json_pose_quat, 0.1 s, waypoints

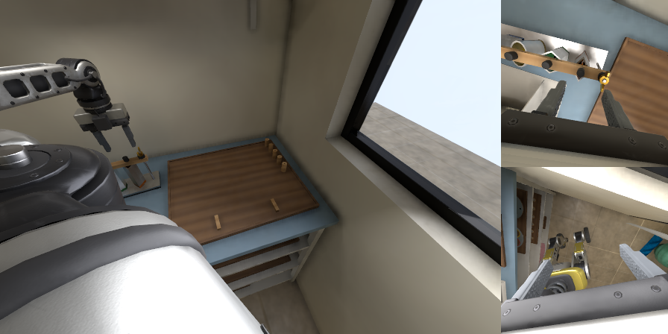R 248 -206 407, 0 0 -100, 0 -100 0, 110. L 155 673 202, -3 0 -100, 92 -39 -2, 59. Base. Head 43 44. Camera 100 56 543, 53 49 -69, 68 -73 0
{"right": {"position": [0.248, -0.206, 0.407], "rotation": [0.000, 1.000, 0.000, 0.000], "gripper": 0.110}, "left": {"position": [0.155, 0.673, 0.202], "rotation": [0.007, -0.834, -0.551, 0.011], "gripper": 0.059}, "base": [0.000, 0.000, 0.000], "head": [0.751, 0.760]}

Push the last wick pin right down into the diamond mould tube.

{"left": {"position": [0.177, 0.625, 0.242], "rotation": [0.006, -0.835, -0.551, 0.012]}, "head": [0.743, 0.759]}
